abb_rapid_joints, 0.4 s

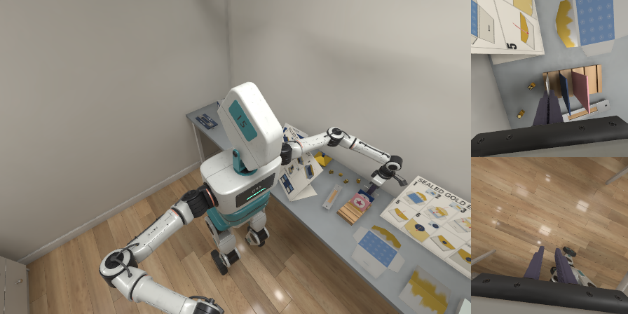R joints 123 71 -115 109 -78 93 106, 407 -372 1027, 0 0 -100, -94 -34 0, 29. L joints 98 81 -107 62 95 -82 -18, 392 664 913, 0 1 -100, 3 -100 -1, 2. Torso joints 383. Base. Camera 496 -319 1909, -58 37 -72, 56 83 -3
T_ROB_R: MoveAbsJ [123.2,71.4,-114.9,108.8,-78.3,93.3,105.6], vmax, fine, tool0;
T_ROB_R: g_MoveTo 28.7;
T_ROB_L: MoveAbsJ [97.7,80.9,-107.2,62.1,95.3,-82.1,-17.7], vmax, fine, tool0;
T_ROB_L: g_MoveTo 1.7;
Set_torso [383.3];
Set_base [0.0,0.0,0.0];

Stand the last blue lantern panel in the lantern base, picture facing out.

T_ROB_R: MoveAbsJ [123.0,71.4,-115.0,108.9,-78.5,93.0,105.6], vmax, fine, tool0;
T_ROB_L: MoveAbsJ [105.2,81.3,-105.4,62.2,92.0,-90.6,-21.4], vmax, fine, tool0;
T_ROB_L: g_MoveTo 0.0;
Set_torso [385.8];
